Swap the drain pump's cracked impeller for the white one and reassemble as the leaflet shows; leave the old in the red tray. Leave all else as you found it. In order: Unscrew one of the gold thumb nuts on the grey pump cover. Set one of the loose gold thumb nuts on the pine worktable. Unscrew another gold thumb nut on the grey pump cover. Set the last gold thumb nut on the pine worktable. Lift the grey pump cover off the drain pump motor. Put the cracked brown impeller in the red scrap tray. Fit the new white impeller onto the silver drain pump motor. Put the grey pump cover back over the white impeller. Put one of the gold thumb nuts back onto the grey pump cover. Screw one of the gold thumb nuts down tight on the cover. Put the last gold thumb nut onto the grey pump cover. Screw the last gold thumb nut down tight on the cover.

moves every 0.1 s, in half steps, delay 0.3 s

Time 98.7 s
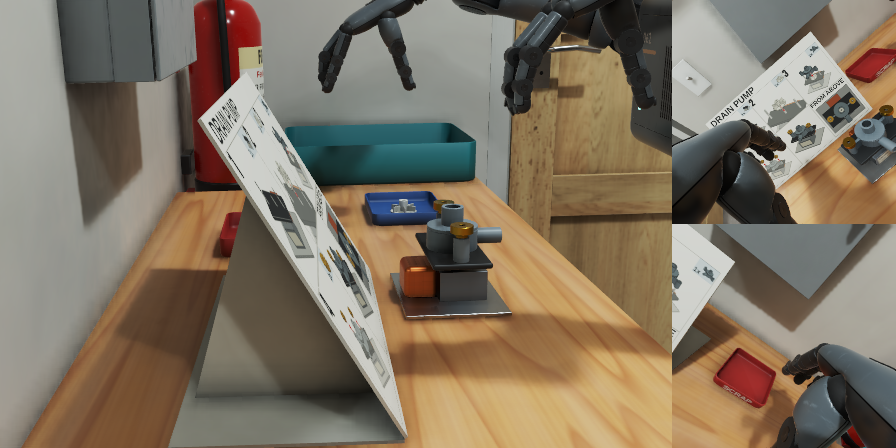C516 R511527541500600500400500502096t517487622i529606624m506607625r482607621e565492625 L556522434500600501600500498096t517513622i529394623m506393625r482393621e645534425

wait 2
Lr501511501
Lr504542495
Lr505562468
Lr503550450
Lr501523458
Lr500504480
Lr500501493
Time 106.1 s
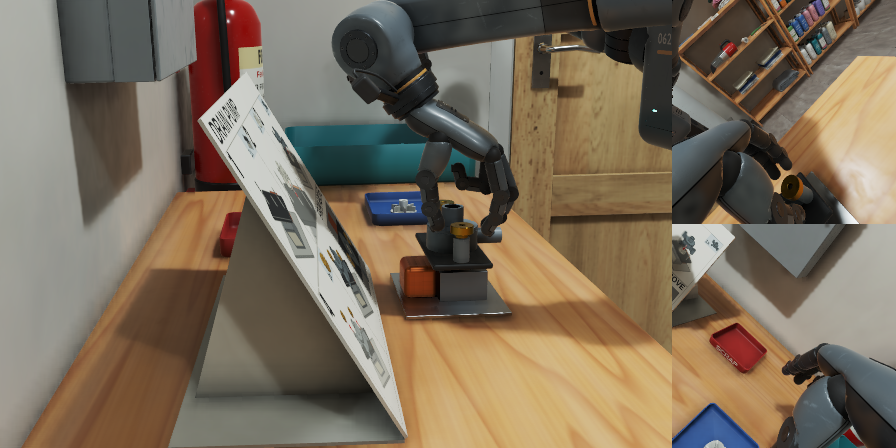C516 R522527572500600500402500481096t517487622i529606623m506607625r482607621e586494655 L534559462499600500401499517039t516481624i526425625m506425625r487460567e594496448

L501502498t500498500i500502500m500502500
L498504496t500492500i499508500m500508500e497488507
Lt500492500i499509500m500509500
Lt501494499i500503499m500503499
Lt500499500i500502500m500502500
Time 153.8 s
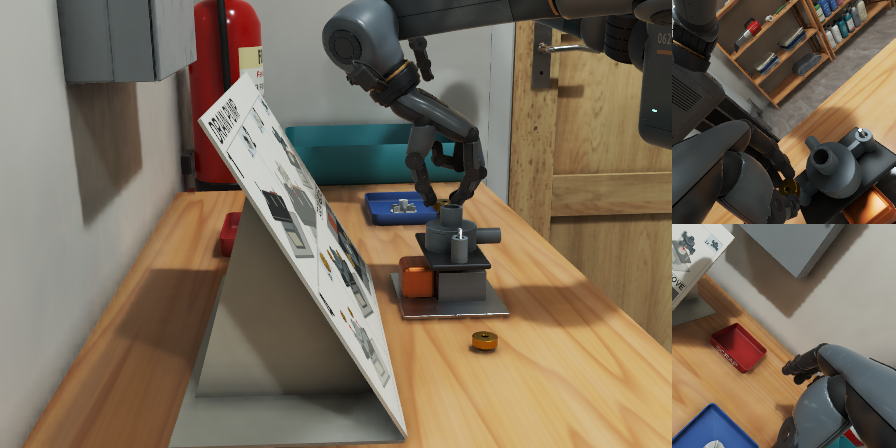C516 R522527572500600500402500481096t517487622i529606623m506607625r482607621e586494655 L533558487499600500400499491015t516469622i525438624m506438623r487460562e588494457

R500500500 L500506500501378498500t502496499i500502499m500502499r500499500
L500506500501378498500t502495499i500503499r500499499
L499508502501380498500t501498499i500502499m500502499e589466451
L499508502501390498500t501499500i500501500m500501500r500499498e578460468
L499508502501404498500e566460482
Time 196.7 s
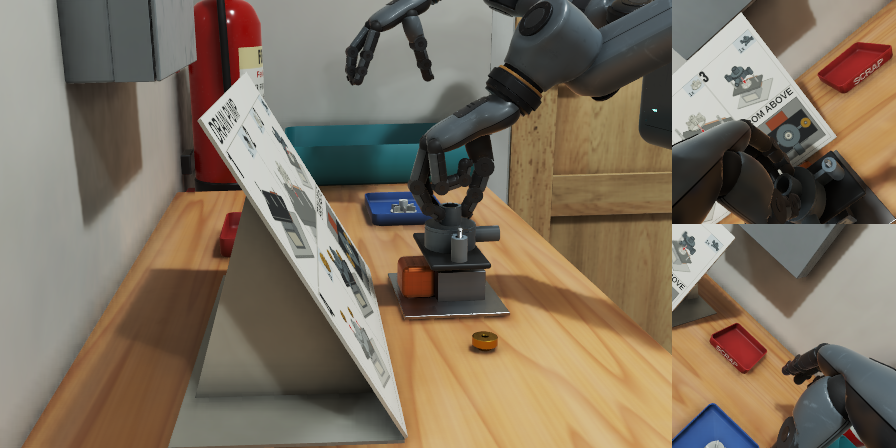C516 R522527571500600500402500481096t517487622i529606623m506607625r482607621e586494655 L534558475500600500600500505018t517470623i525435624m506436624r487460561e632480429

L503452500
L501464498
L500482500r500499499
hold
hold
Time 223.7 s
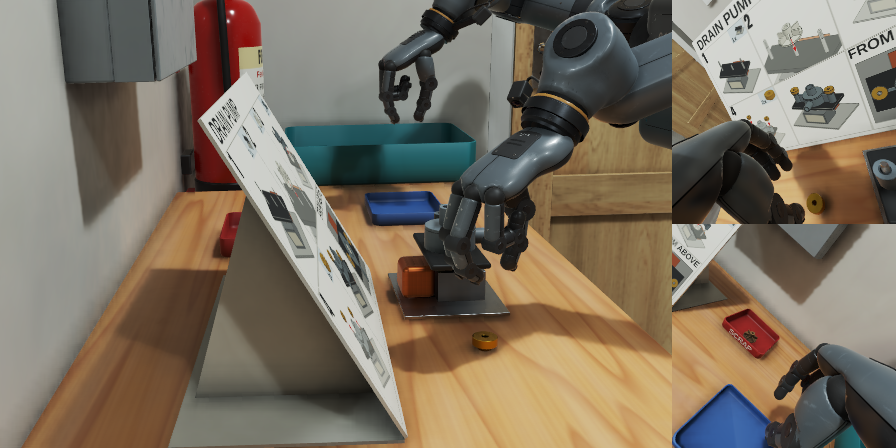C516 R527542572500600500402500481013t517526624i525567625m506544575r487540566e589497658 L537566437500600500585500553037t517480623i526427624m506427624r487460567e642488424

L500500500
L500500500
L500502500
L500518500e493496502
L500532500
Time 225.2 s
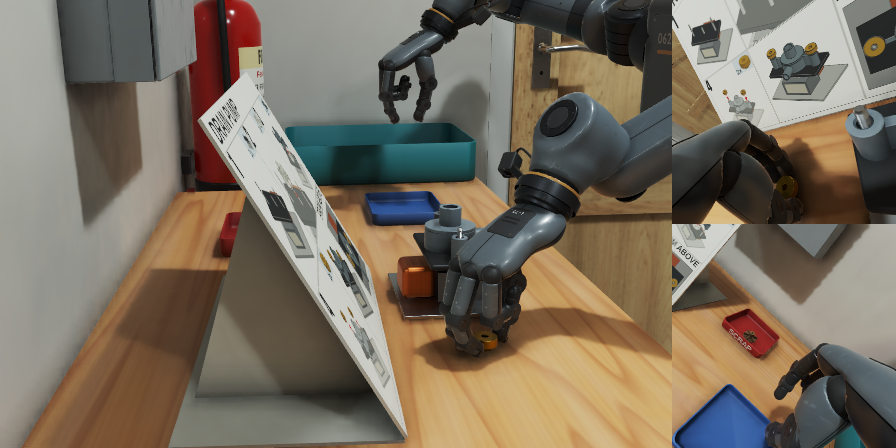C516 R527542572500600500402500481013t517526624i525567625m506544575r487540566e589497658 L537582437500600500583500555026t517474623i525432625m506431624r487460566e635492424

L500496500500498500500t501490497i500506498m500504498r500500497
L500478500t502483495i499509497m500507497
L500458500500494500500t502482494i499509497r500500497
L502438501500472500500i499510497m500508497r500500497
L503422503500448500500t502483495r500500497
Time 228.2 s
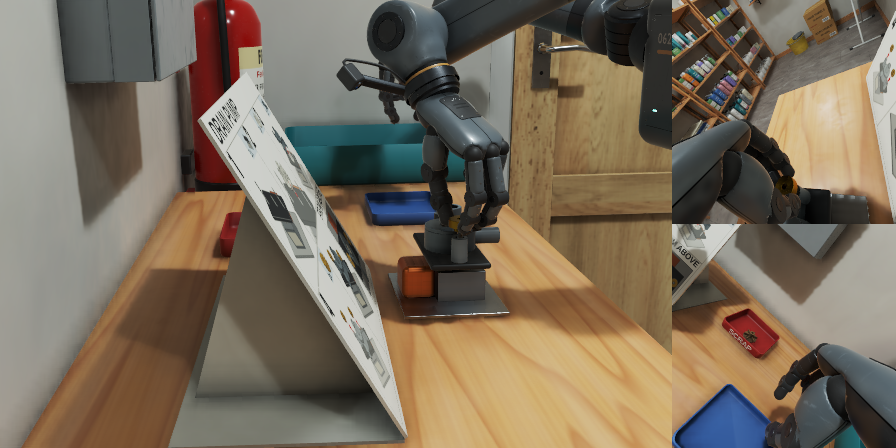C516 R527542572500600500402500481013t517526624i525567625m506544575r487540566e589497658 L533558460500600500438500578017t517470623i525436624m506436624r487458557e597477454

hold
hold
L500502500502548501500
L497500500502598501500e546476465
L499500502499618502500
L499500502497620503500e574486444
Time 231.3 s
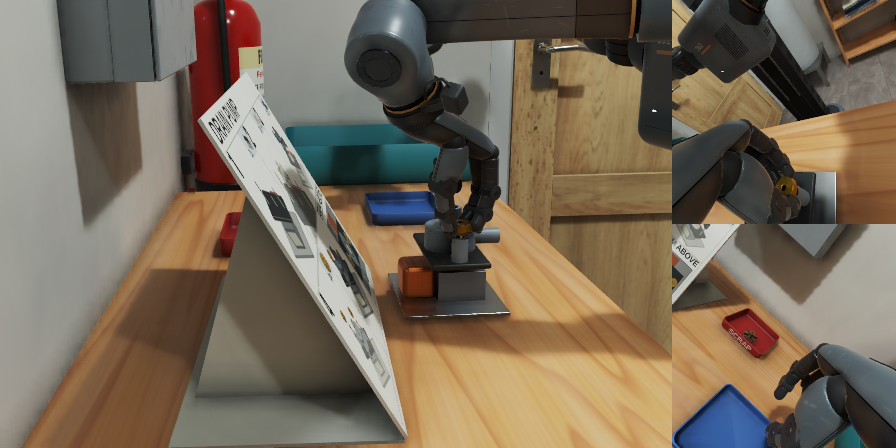C516 R527542572500600500402500481013t517526624i525567625m506544575r487540566e589497658 L534559461499600501417500444017t516470623i525437624m506436624r487458557e600500441

L500500500497592500500t499501500i500499500
L501500498497546500500t499501500i500498500m500498500
L501500498499514502500t499501499i500498500m500497500
Lt499501499i500497500m500496500
Lt500506499i501493500m500494500r500501504
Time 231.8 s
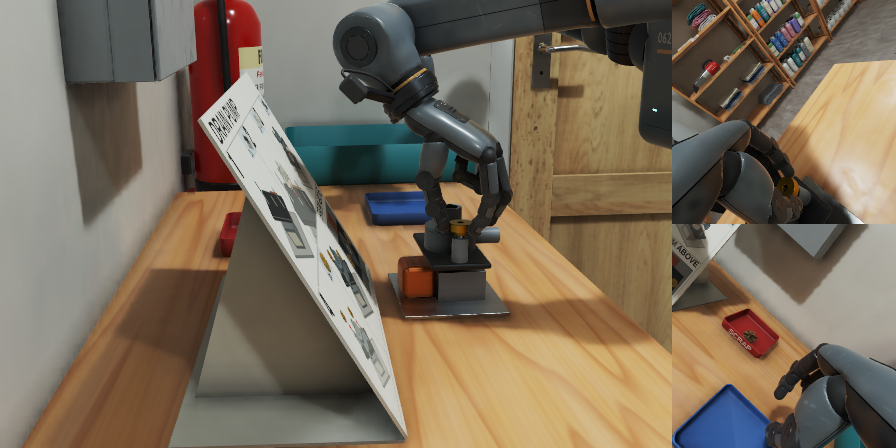C516 R527542572500600500402500481013t517526624i525567625m506544575r487540566e589497658 L534559461501600501407500536021t517473624i525436624m506436624r487458557e594495448

R500500503 Lt500506500m500495501r500502506
Lr500502506
L500500500t500501500i500498500r500500505
Lm500499500r500500504
Lt500499500
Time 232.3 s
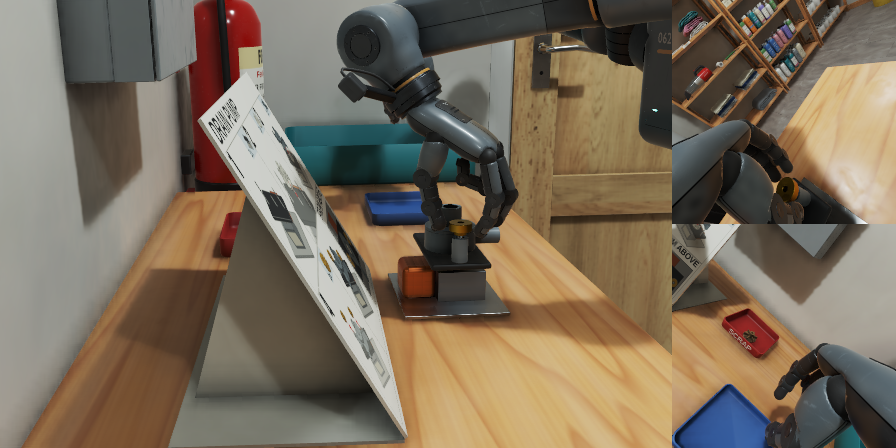C516 R527542572500600500402500481013t517526624i525567625m506544575r487540566e589497659 L534559460500600501408500538034t516479623i526429624m506429624r487460561e594494448

hold
Lr500500501
hold
R500498497 L501500498
hold
L501500498
L501500498500492500500
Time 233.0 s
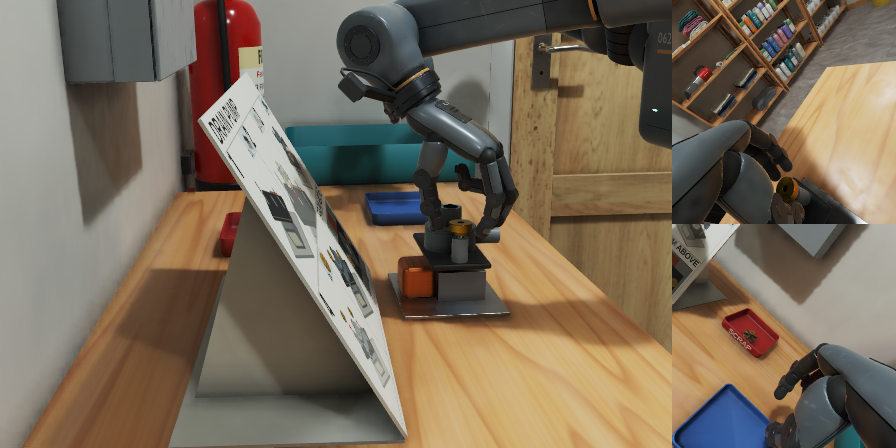C516 R527542572500600500402500481013t517526624i525567625m506544575r487540566e589497659 L534559461500600500408500538035t517479623i526427624m506428625r487460567e594494448

L503498500500450500500e493502505
L503496500500406500500
L501496498501386498500e505504494
L503496500501382498500
L503494500501380498500
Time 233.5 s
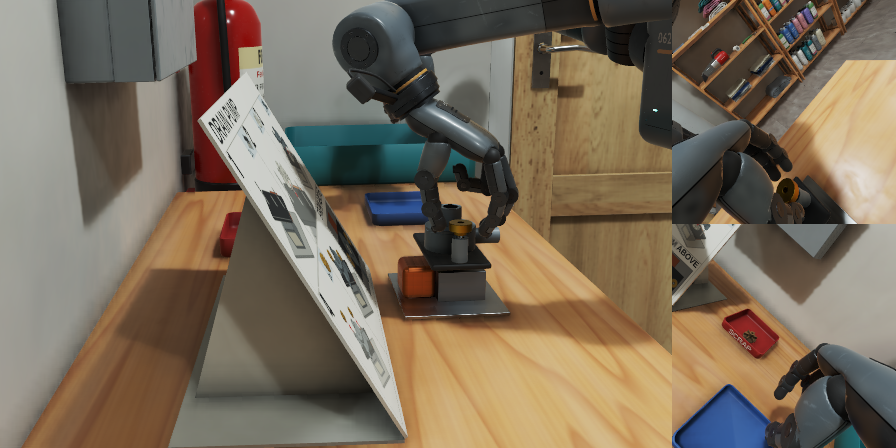C516 R527542572500600500402500481013t517526624i525567625m506544575r487540566e589497658 L534559460500600500401500514035t517479623i526427624m506428625r487460567e594494448

L504494501501380498500e556486450
L503496503503380500500
L500498503503380500500e587474444
L502498501503380500500
L499500504502380501500e601468458
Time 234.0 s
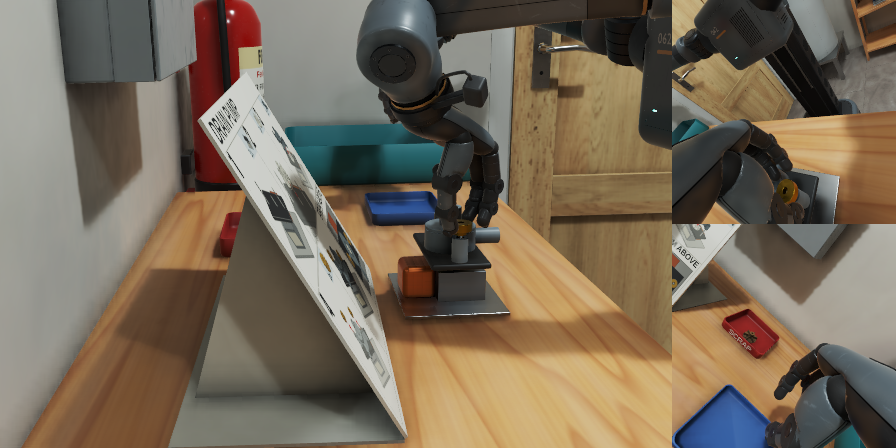C516 R527542572500600500402500481013t517526624i525567625m506544575r487540566e589497658 L535558460500600499442499418035t517479623i526427624m506428625r487460567e601494441

R500502503 L497502507501386498500
L498500506500396500500
L500500503502408501500e568476489
R500500500 L499500502500422503500
R498500499 L498500499499432502500e537476502
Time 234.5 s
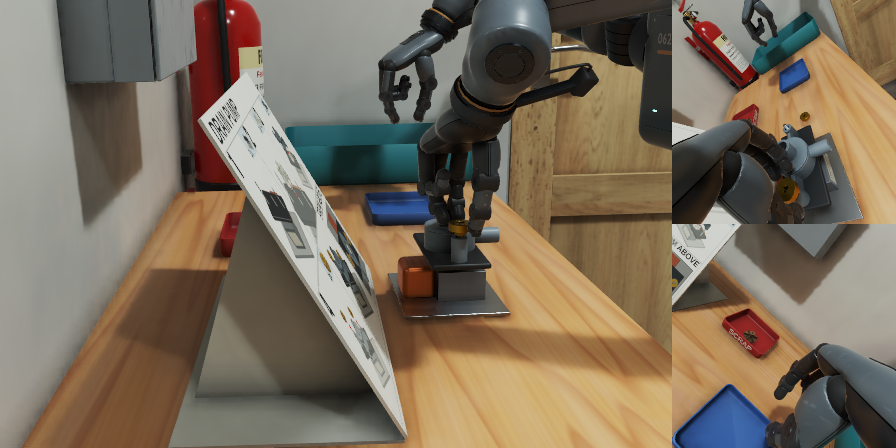C516 R527542572500600500402500481013t517526624i525567625m506544575r487540566e589497658 L535558461501600499545499411035t516479623i526427624m506428624r487460567e625487429

L499502502499436502500
L499500502500436503500e523498498
L499500502500436503500e518516491
L500500500499438502500e510526488
L497500500500434500500
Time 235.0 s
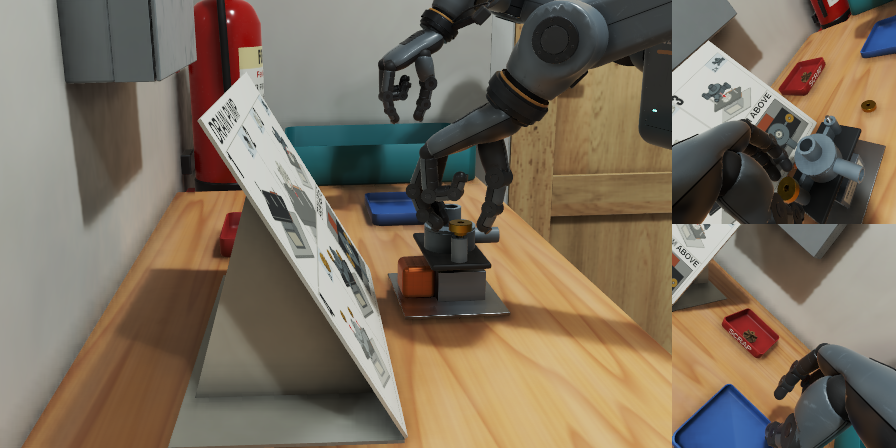C516 R527542572500600500402500481013t517526624i525567625m506544575r487540566e589497658 L534558462501600500591499459035t516479623i526427624m506428624r487460567e637481428

L496500499502418501500
L496498502500402503500
L496500502500392500500
L496500502500386500500
L497502500500380500500e397478551
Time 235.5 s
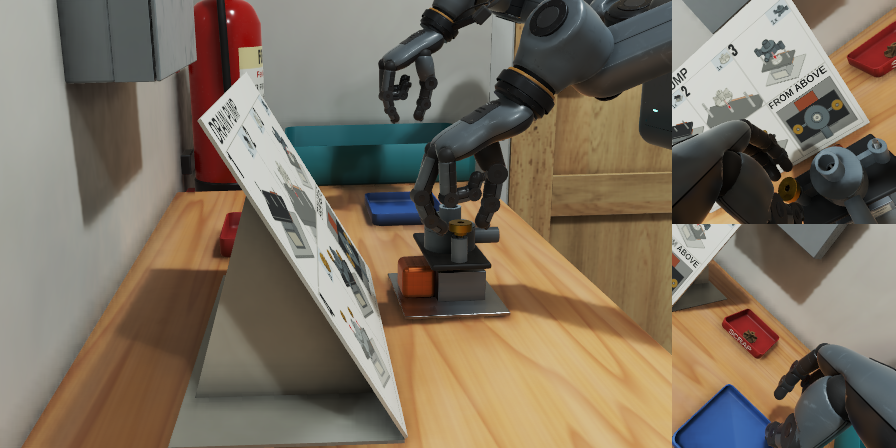C516 R527542572500600500402500481013t517526624i525567625m506544575r487540566e589497658 L534559462500600500597499525035t516479623i526427624m506428624r487460567e637484426

L499502502500380497500
L500500503500380497500
L502504501500380497500t500499500i500501500m500501500e413502563
L503506500501380496500t500494500i499507500m500505500
L502506501501384496500t500491500i499510500e435498568
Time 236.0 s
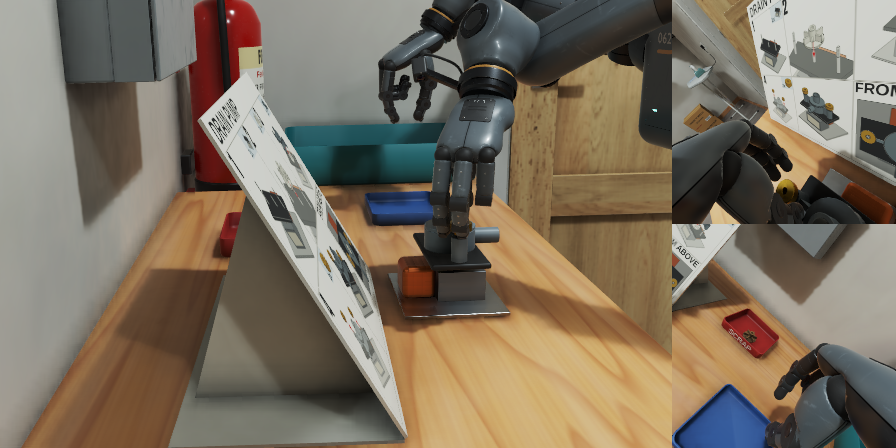C516 R527542572500600500402500481013t517526624i525567625m506544575r487540566e589497658 L533558461499600501524500597035t516479623i526427624m506428624r487460567e615481436

L502504504501420496500t500497500i500505500m500505500e457486556
L499498504501468498500t500497500i500504500m500505500
L503498503t500498500i500501500m500501500
Li500501500m500500499
L500498503500502500500t500499500i500503499m500502499
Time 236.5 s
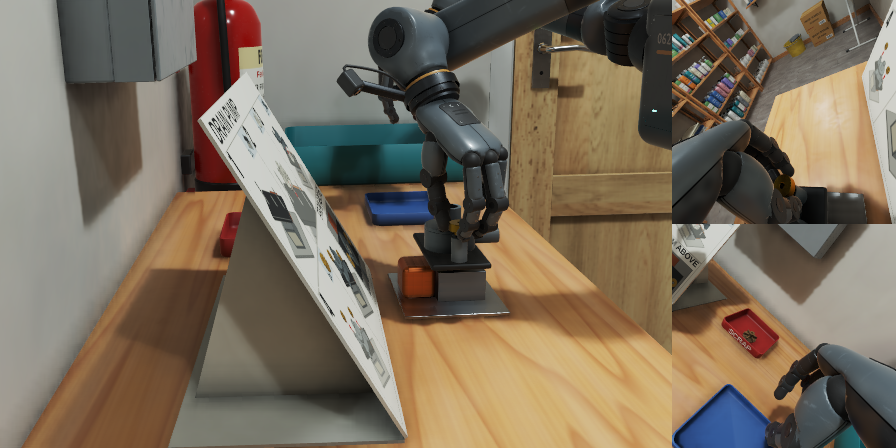C516 R527542572500600500402500481013t517526624i525567625m506544575r487540566e589497658 L533560461500600499438501578023t517473623i525434625m506432625r487460567e597481452

L497498503500540500500t501492498i499506498m500506498r500500498
L497498503500588500500t502485495i499510497m500509497r500500497
L499498504499614502500t502484495i499511497m500510497r500500497e558476457
L500498503499618502500m500511496r500500497
L499496502499618502500t501485495r500500497
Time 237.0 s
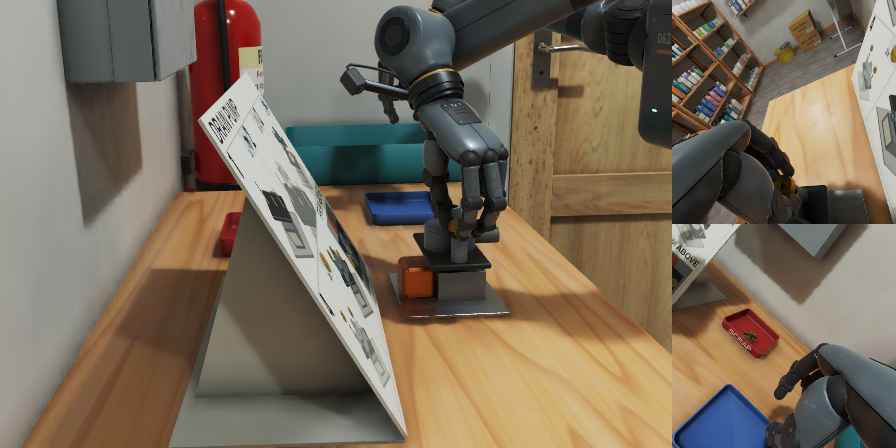C516 R527542572500600500402500481013t517526624i525567625m506544575r487540566e589497658 L533560461500600500454500589019t517470623i525435624m506434624r487460566e598480451

L499496502500618503500t501484495r500500497e593506436
L499496502502620501500i499507498m500509497r500500497
L502496501500620500500
L501496498499614502500r500499497e588522461
L501496498500606503500
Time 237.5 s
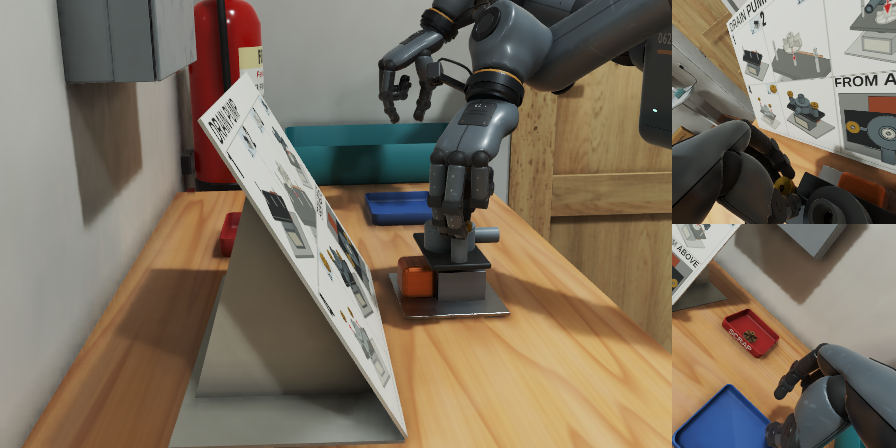C516 R527542572500600500402500481013t517526624i525567625m506544575r487540566e589497658 L533560462501600500559500581016t517470623i525439624m506435624r487460561e617477436

L503496497502596501500
L501496496502580501500r500499499
R500500500 L500496497502568501500
L500496497500566500500
L500496497501566498500e487512497
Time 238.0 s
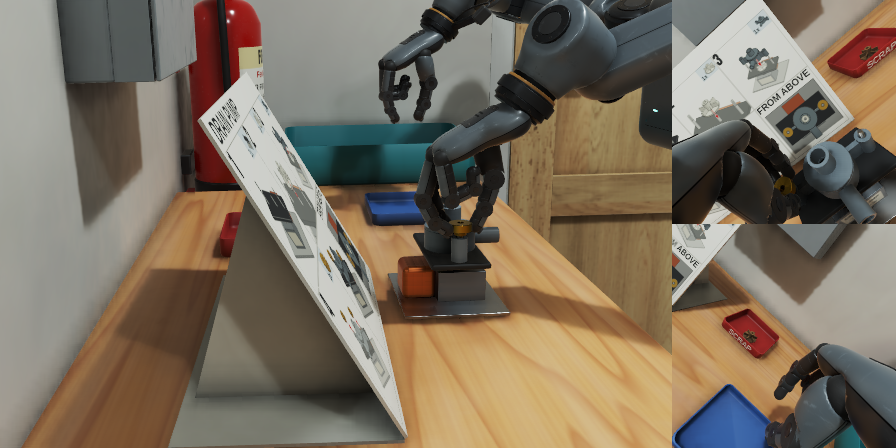C516 R527542572500600500402500481013t517526624i525567625m506544575r487540566e589497659 L534560463501600500600499495017t517470623i525439624m506436624r487459557e637483427

L500496497501568498500e479526494
L500494497501568498500e472534493
L501494498501576498500e461542494
L501494498501594498500e440546501
L501494498503610500500t499484495m500509496r500499499
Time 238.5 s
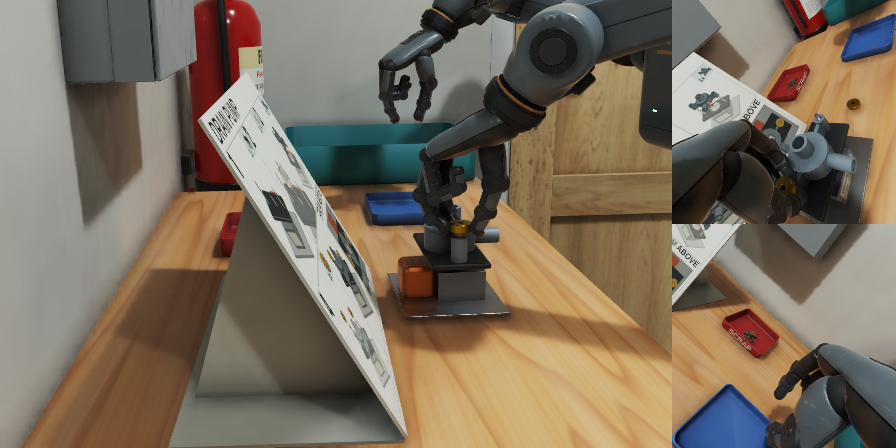C516 R527542572500600500402500481013t517526624i525567625m506544575r487540566e589497658 L535560462500600499578499438017t518470623i525438624m506436624r487458557e637485426

L498494499503618500500
L498494499501620498500
L499494502501620498500e395524554
L499494502501620498500e403512563
L499494502500620497500
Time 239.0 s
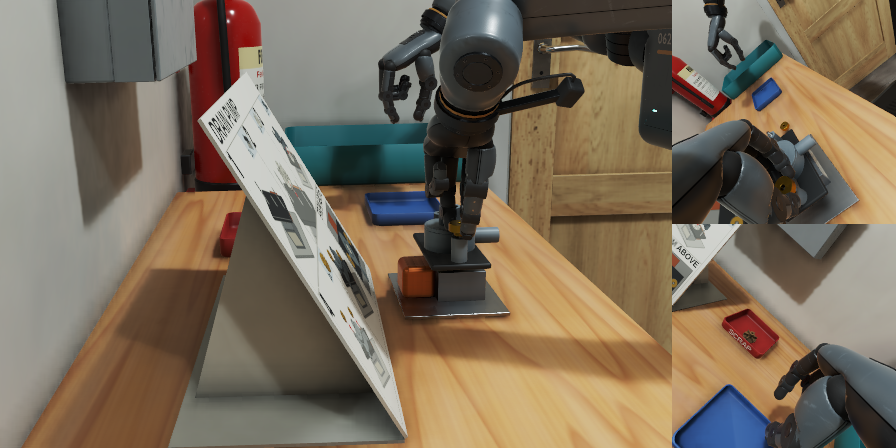C516 R527542572500600500402500481013t517526624i525567625m506544575r487540566e589497658 L535560461499600499496499400017t517469623i525437624m506435625r486457556e620496428

L499494504498622499500e428508560
L499494507498620499500e450482555
L499494507498620499500t500490497i500504498m500507497e464456551
L499494507498620499500t500498500i500501500m500501500e484456533
R502500504 L499494507498602499500t500501500i500499500m500499500
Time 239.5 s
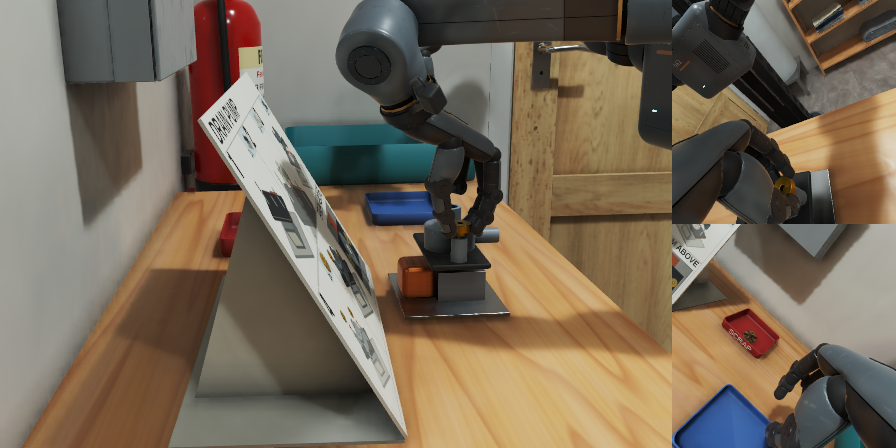C516 R527542572500600500402500481013t517526624i525567625m506544575r487540566e589497658 L534560460499600501409499460017t517470623i525438624m506435625r486457556e598501442

L502494507498556499500i500499500m500498500
L503496505498518499500t499501500i500499500m500497500
L502498501t500502500i500498500m500497500
R500500497 Lt500507500i501492500m500494500r500501503
Lt500507500i501492500r500502506
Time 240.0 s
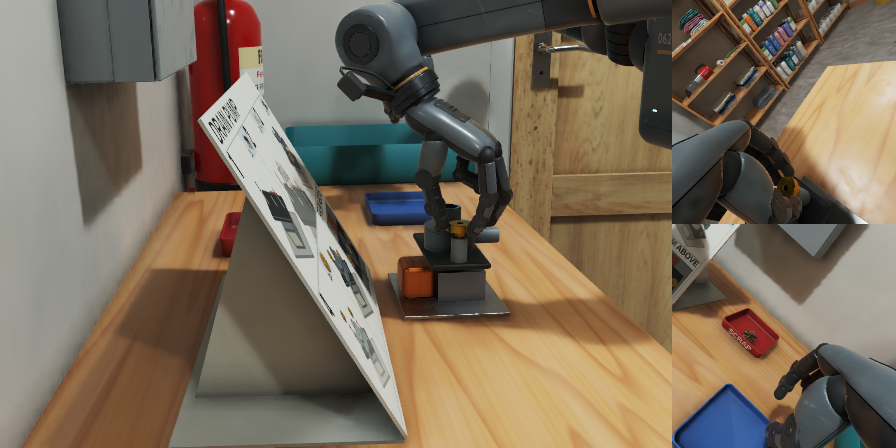C516 R527542572500600500402500481013t517526624i525567625m506544575r487540566e589497659 L533559461500600501407499538021t517472623i525435625m506433625r486457556e594494449

R500498500 Lt500504500m500497500r500502508
L501500498i500499500r500501506
Lr500500504
L501500498500480500500
L503498500500436500500r500500502e493504505
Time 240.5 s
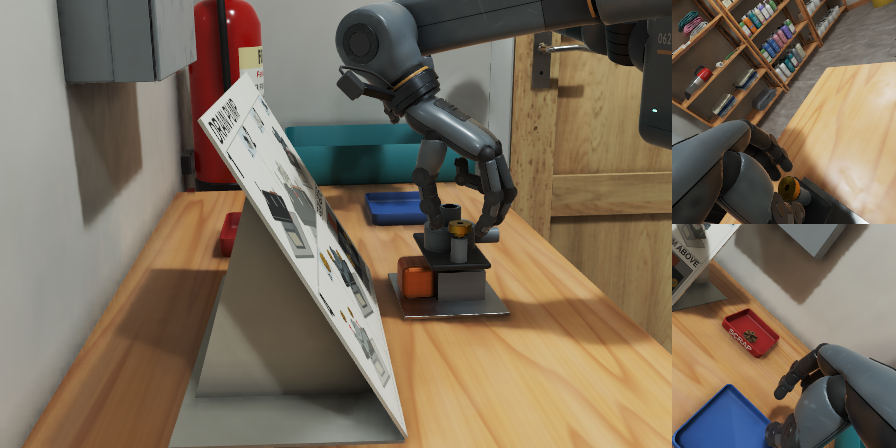C516 R527542572500600500402500481013t517526624i525567625m506544575r487540566e589497658 L533559461500600500408500538035t517479624i526427625m506427625r487459563e594493449

L503496500501398498500
L503496500501384498500e507504488
L503496500501380498500
L504494501501380498500e542490457
L504496501501380498500
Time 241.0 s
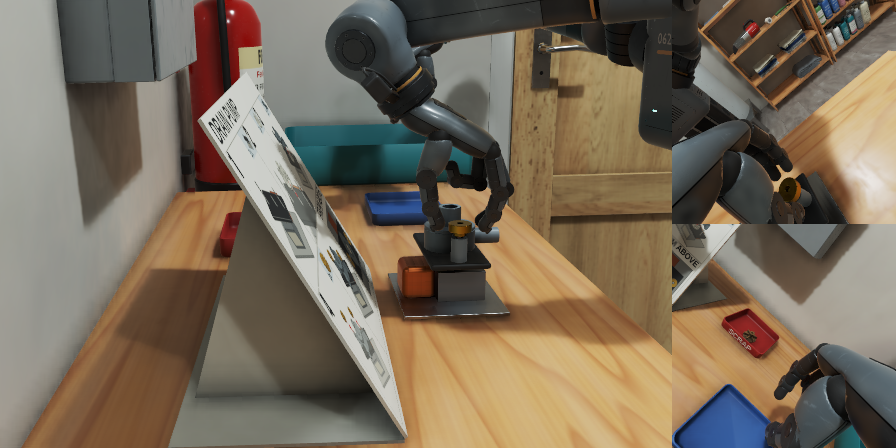C516 R527542572500600500402500481013t517526624i525567625m506544575r487540566e589497658 L534558461500600500401500486035t517479624i526428625m506427625r487459567e594495449

L503496503501380498500e578478442
L500496503503380500500
L500498503502380501500e600470450
L499502504501382498500
R500500503 L498502506503390500500e591470473
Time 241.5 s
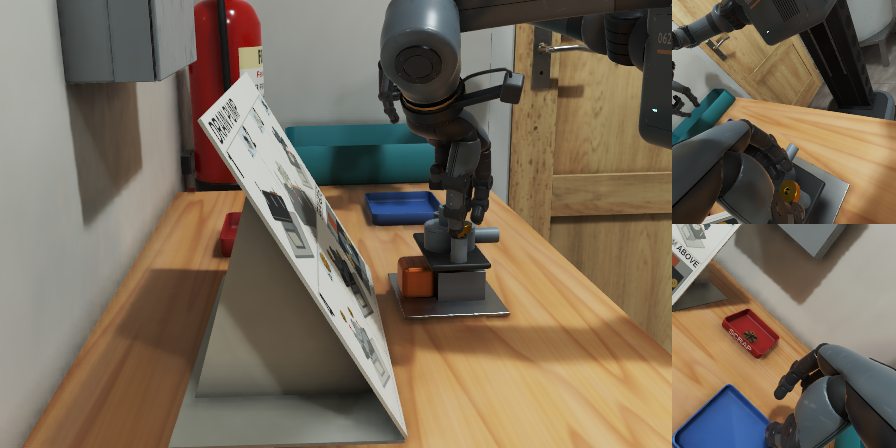C516 R527542572500600500402500481013t517526624i525567625m506544575r487540566e589497658 L535558461501600499468499405035t517479624i526428625m506428625r487459567e606492437

L499500504502398501500
L500500503499412502500
R500500497 L502500501499426502500
L499500502500434503500e534478502
L499502502502436501500
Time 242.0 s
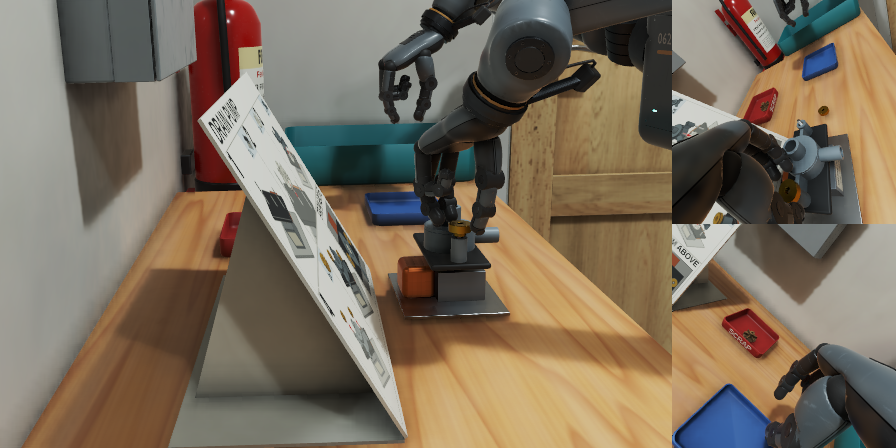C516 R527542572500600500402500481013t517526624i525567625m506544575r487540566e589497659 L534558462501600500564499423035t517479624i526428625m506427625r487459567e629484428

L499500502500438500500e519504495
L499500502499438502500e516524487
L498500499499436502500
R500500500 L497500500499428502500
L496500502499412502500
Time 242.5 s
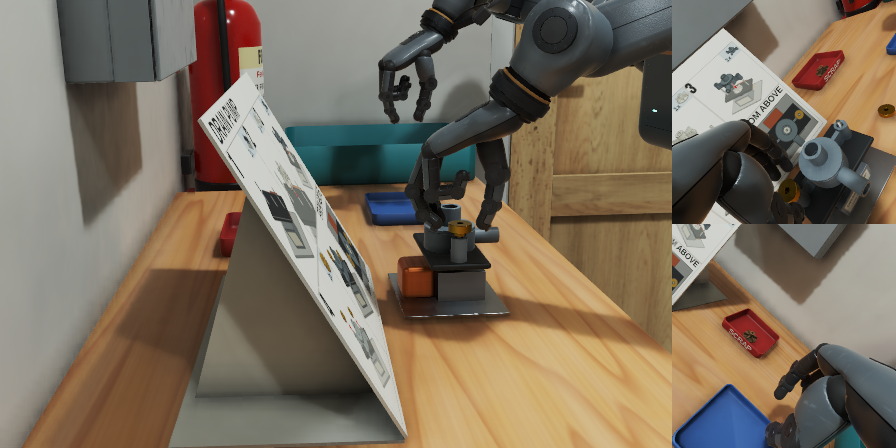C516 R527542572500600500402500481013t517526624i525567625m506544575r487540566e589498658 L534558462501600500596499473035t517479624i526428625m506427625r487459567e638481427

L496500502502400501500
L496500502502390501500
L497500500500384500500
L497500500498380499500e398476556
L499502502500380497500
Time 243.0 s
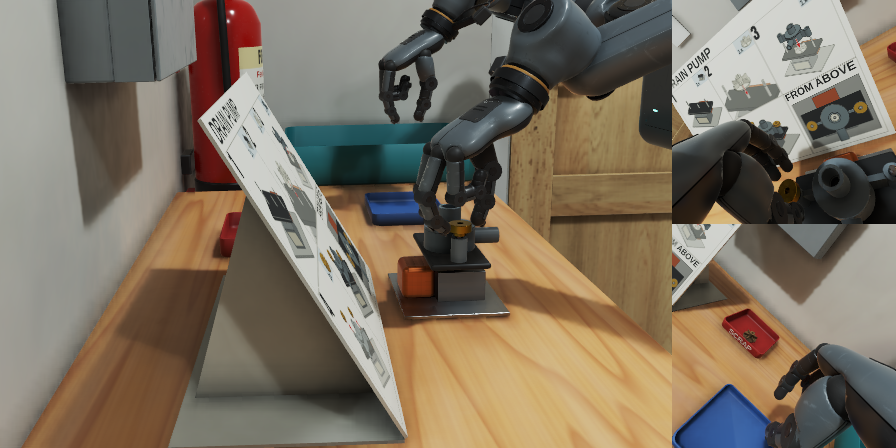C516 R527542572500600500402500481013t517526624i525567625m506544575r487540566e589497658 L533558462500600501587499549035t517479624i526428625m506427625r487459567e633483428

L499502502500380497500
L502506501501380496500t500497500i500504500m500504500e416506563
L503506500501380496500t500495500i500505500m500505500e427508562
L503506503501392496500t500495500i500505500m500505500e440498565
L502502504501436496500t500496500i499505500m500505500
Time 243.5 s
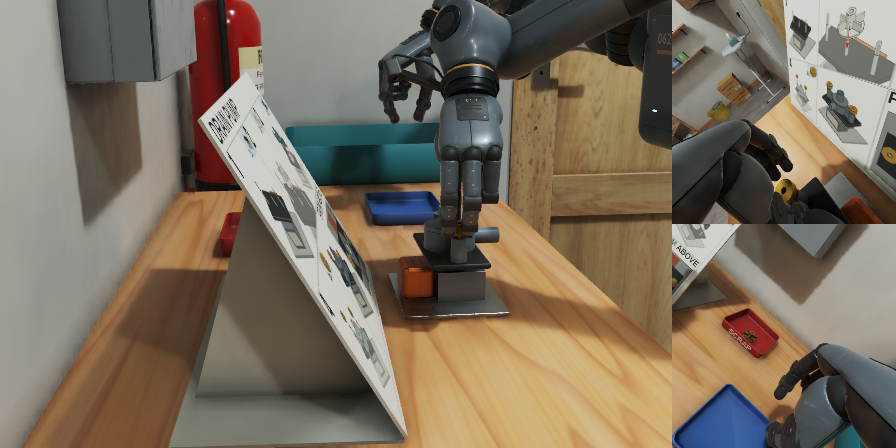C516 R527542572500600500402500481013t517526624i525567625m506544575r487540566e589497658 L532558461499600500495500600035t517479624i526428625m506427625r487459567e609479441

L500498503501478498500t500496500i500505500m500505500e488492521
Lt500496500i500501500m500501499
L500498503500500500500t500499500i500502500m500502499
L500500503t501494498i500505499m500505498r500500498
R500500503 L499500504t501487496i499509497m500509497r500500497
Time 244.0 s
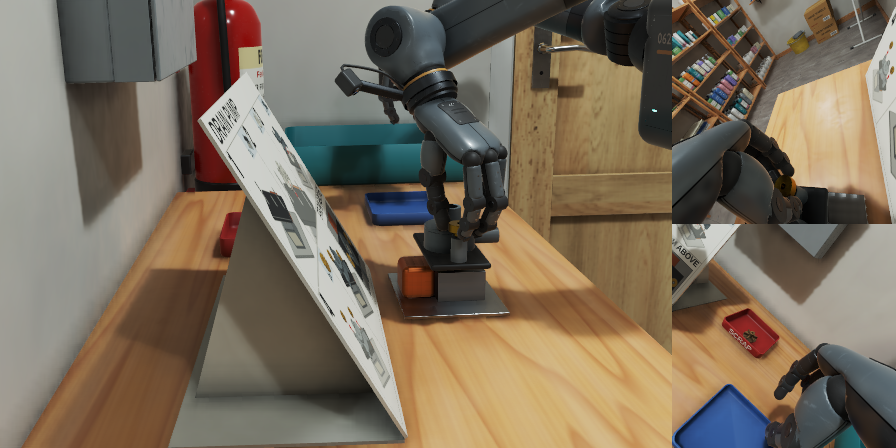C516 R527542572500600500402500481013t517526624i525567625m506544575r487540566e589497658 L533559460500600500437500578021t517472624i525435625m506434625r487459567e597479453

Lt502483494i499510496m500510496
L500500503500512500500t501485495i499510497r500500497
R499500502 L497498503502554501500t502484495i499511497m500511496r500500497
L497498503502596501500r500500497
L497498503500616503500r500500497e563478451
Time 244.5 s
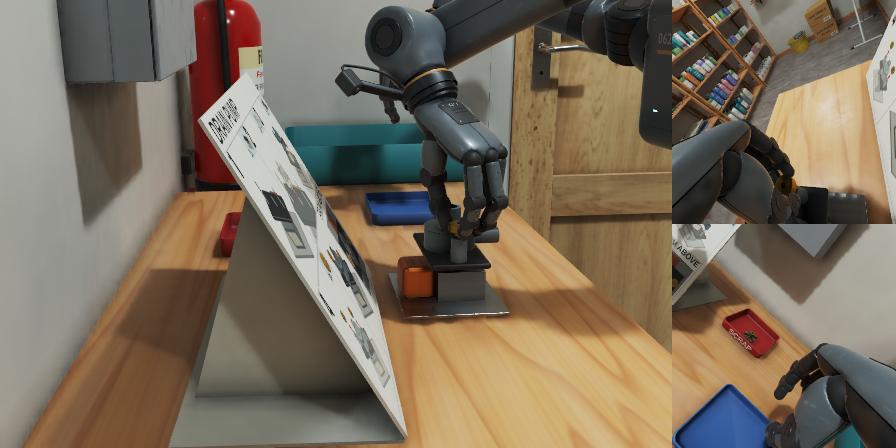C516 R527542572500600500402500481013t517526624i525567625m506544575r487540566e589497659 L533559461500600500438501578017t517469623i525436624m506435624r487459564e597479454

L497498503500622503500
L497498503499620502500i499510497r500499497e586494438
L499498502499618502500
L499496502500620503500
L502496501500618503500i499509497r500499499
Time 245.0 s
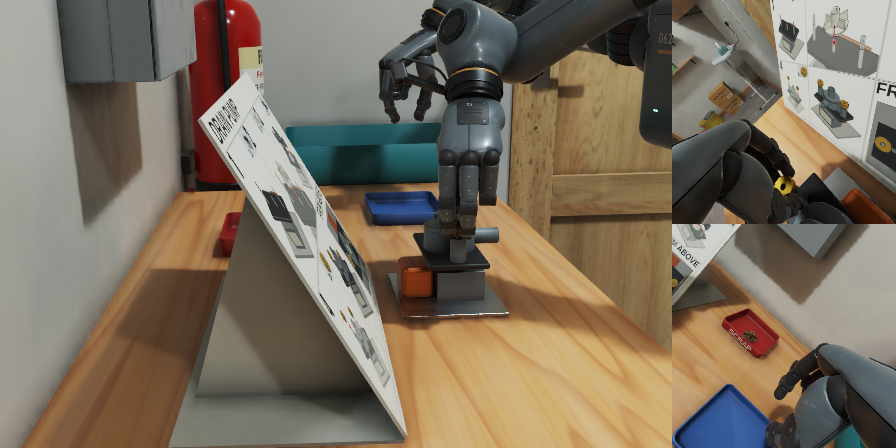C516 R527542572500600500402500481013t517526624i525567625m506544575r487540566e589497659 L533560461501600500525500597017t517469623i525437625m506435624r487459559e609475443

R500500500 L502496501500612503500
L502498501500606500500
L502496501502592501500
R500500500 L502496501500576503500
L502496501499568502500
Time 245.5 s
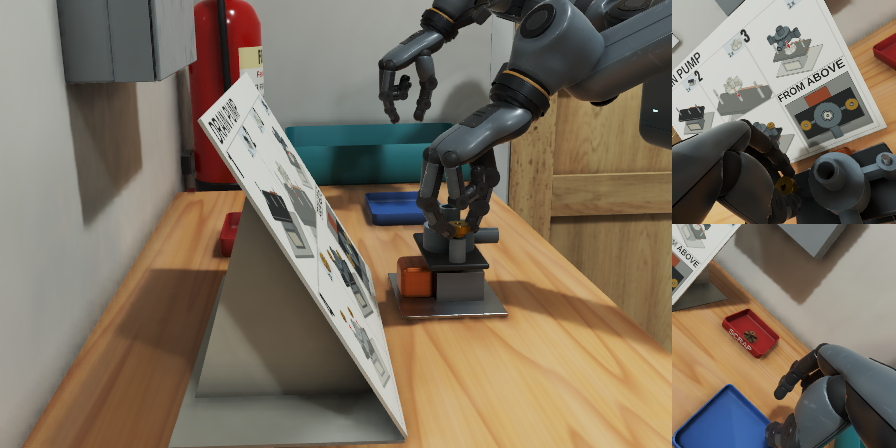C516 R527542572500600500402500481013t517526624i525567625m506544575r487540566e589497659 L534560462501600500597499524017t517470623i525437624m506436624r486458557e633481428

L502496501500568500500e494506498
L502496501500568500500e487520494
L504496501500568500500e479528494
L504494501500570500500e471532495
L504494501500584500500e455546495
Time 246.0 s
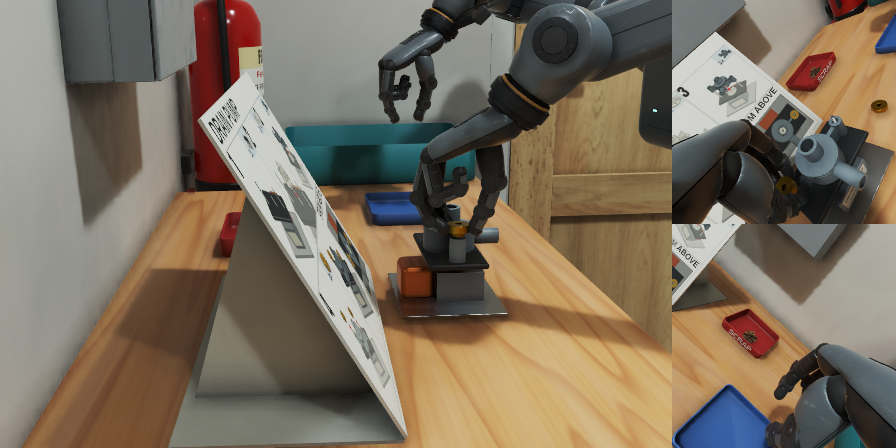C516 R527542572500600500402500481013t517526624i525567625m506544575r487540566e589497658 L534560462500600500590500456017t517470623i525437624m506436624r486458557e638483426

L504494501500602500500
L504494501502614501500
L502494501502618501500
L502494501500620500500
L502494501499620502500t501482494m500509496e402522554
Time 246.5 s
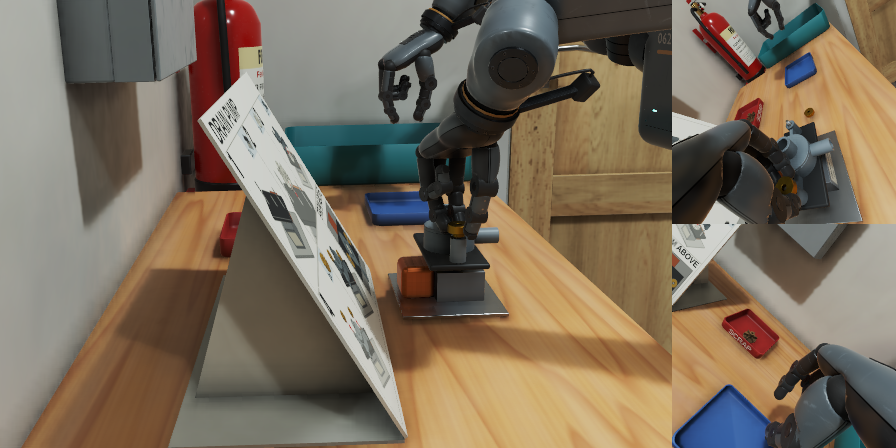C516 R527542572500600500402500481013t517526624i525567625m506544575r487540566e589497658 L534560461500600500532499405017t517470623i525437624m506436624r486458557e628493425

L502496501499620502500e408510562
L500496500497620500500
L499496502496620502500e442498556
L499496504496620502500t500483495i499508498m500508497e458470551
L499496504496620502500t500492498i500504499m500504499
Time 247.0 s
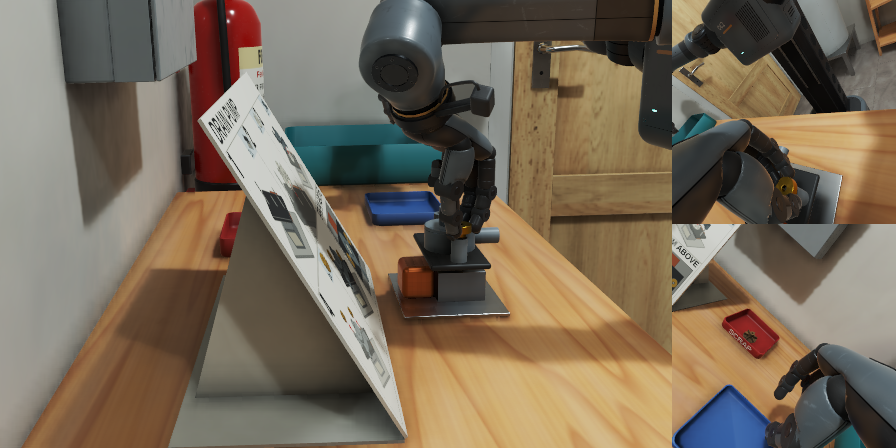C516 R527542572500600500402500481013t517526624i525567625m506544575r487540566e589497658 L534560460499600502430501429017t517470623i525437624m506437624r486458557e603501437

L497496503496620502500t499500500i500500499m500499500
L499496504496590502500t500501500i500499500m500499500e501468508
L499496504496544502500t499502500i500499500m500498500
R502500501 Lt500502500i500499500m500497500
L500498497t500503500i500499500m500496500
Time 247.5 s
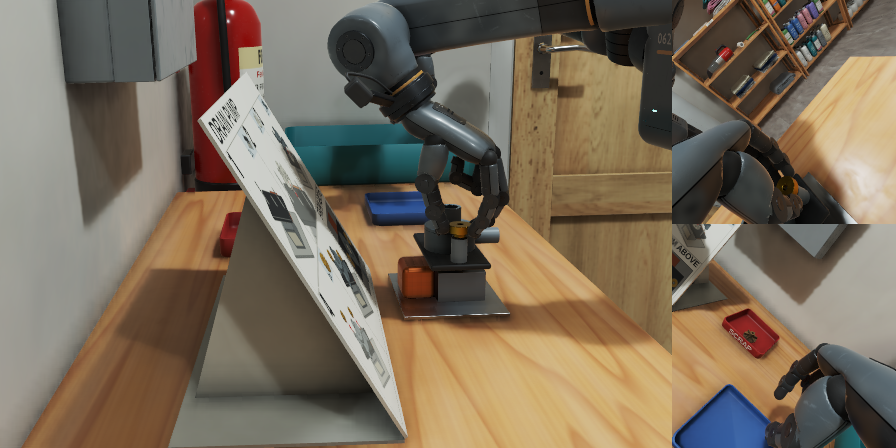C516 R527542572500600500402500481013t517526624i525567625m506544575r487540566e589497658 L533559461500600502404500529020t518472623i525435624m506436625r486458557e594496448

Lt500506500i501494500m500493500r500501504
R500500500 Li501493500r500502506
Li500495500r500502507
L500500497i500499500r500501505
Lr500500503
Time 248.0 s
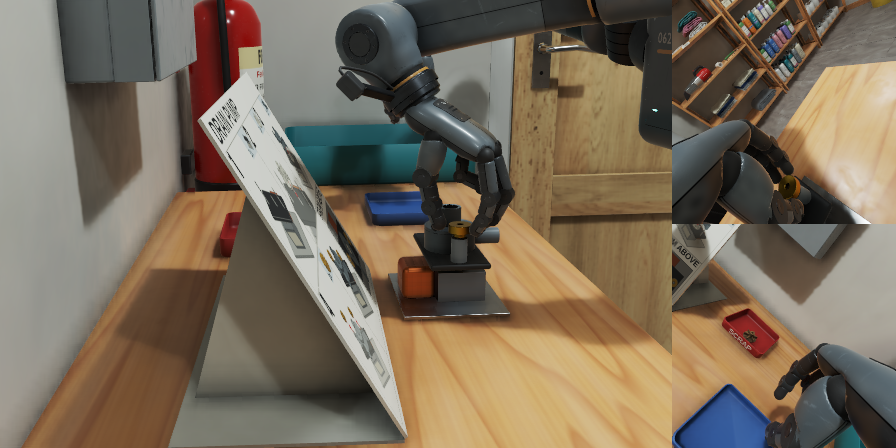C516 R527542572500600500402500481013t517526624i525567625m506544575r487540566e589497659 L533559461500600500408500539031t517477623i526430625m506430624r487458559e594493449

L501500498501468498500r500500502
L503498500501422498500
L503498500501392498500e500508497
L503496500501382498500
L503494500501380498500e531494468
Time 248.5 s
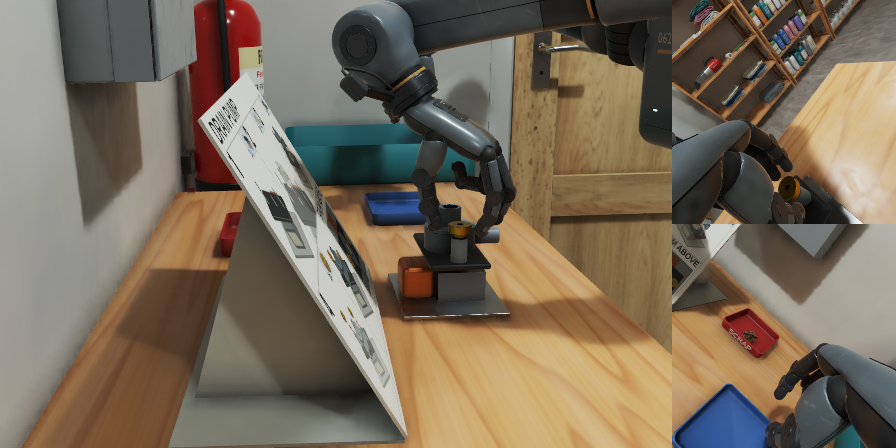C516 R527542572500600500402500481013t517526624i525567625m506544575r487540566e589497659 L533559461500600500403500522035t517479623i526427625m506427625r487460566e594494449

L504494498501380498500
L503496500501380498500e568482445
L503498503501380498500
L503498503501380498500e594472445
L499498504502378501500
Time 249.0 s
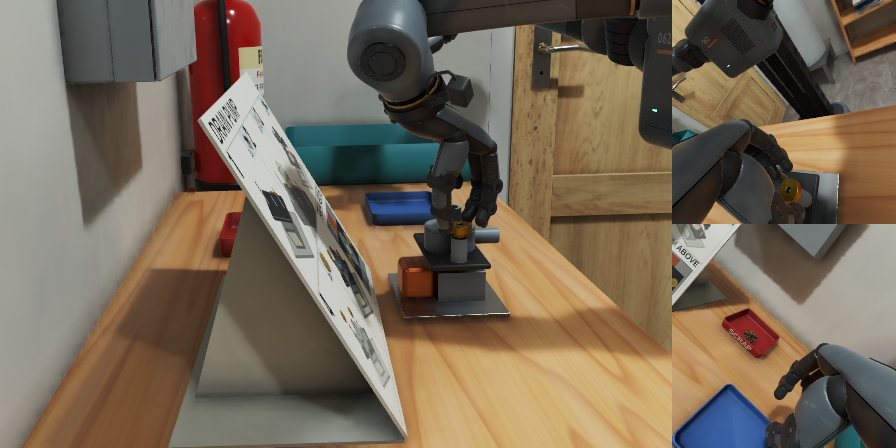C516 R527542572500600500402500481013t517526624i525567625m506544575r487540566e589497659 L534558461500600499435499424035t517479623i526428625m506427625r487460566e599494443

L494504508501384498500e596470464
R497500503 L495502506500394500500e586470477
L500500503502402501500e575472486
L502500501500416503500
R500500497 L500500500500430503500e544476500
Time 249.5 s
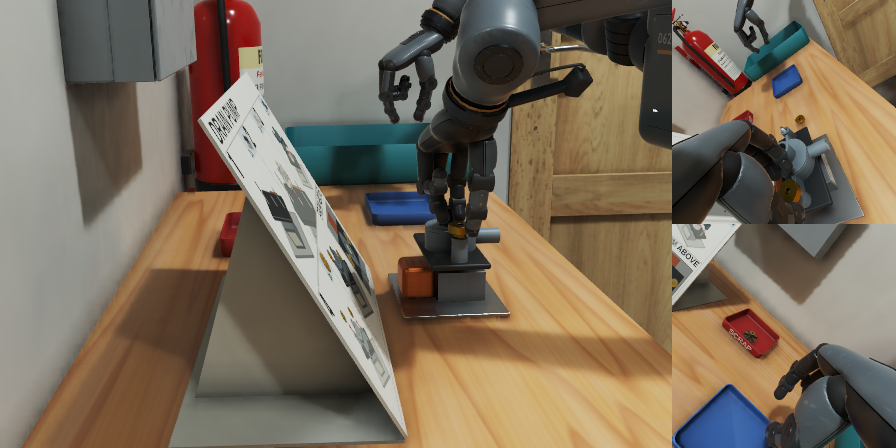C516 R527542572500600500402500481013t517526624i525567625m506544575r487540566e589497658 L534558461501600499538499407035t517479623i526428625m506427624r487460566e622487429

L499500502500434500500
L499500502500436500500
L500500503499438502500e521506494
L500500503499438502500e513524487
L498500499499436502500
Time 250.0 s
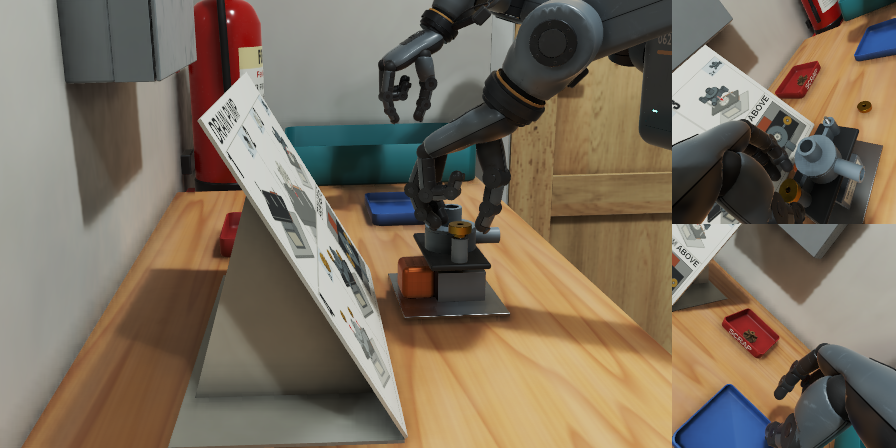C516 R527542572500600500402500481013t517526624i525567625m506544575r487540566e589498658 L534558461501600500589499455035t517479623i526428625m506427624r487460566e636480428

L497500497499424502500
L496500502502408501500
L497500503502396501500
L496500502500386500500
L497502500498382499500
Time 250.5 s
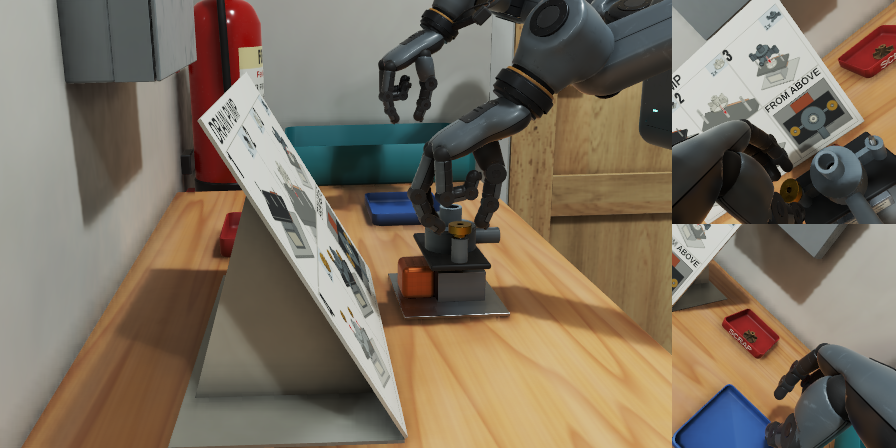C516 R527542572500600500402500481013t517526624i525567625m506544575r487540566e589497658 L534558462501600500598499518035t517479623i526428625m506427624r487460566e637483427

L497502500500380497500e398482556
L500502500500380497500
L502502501500380497500
L502506501501380496500t500495500i499506500m500505500e420508561
L503508500501380496500t500490500e428510563
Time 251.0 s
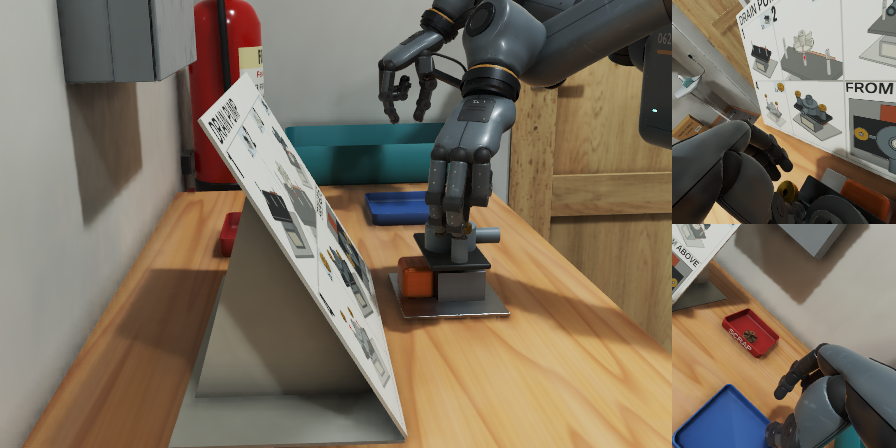C516 R527542572500600500402500481013t517526624i525567625m506544575r487540566e589497658 L532558461499600501532499595035t517479623i526428625m506427624r487460566e617479436

L503506503501404496500t499496500i499506500m500505500e448502555
L502502504501450496500t500496500i500505500m500505500
Lt500497500m500505500
Lt500497499i500502499m500502499
L500498503500500500500t501491497i500505498m500504497r500500498
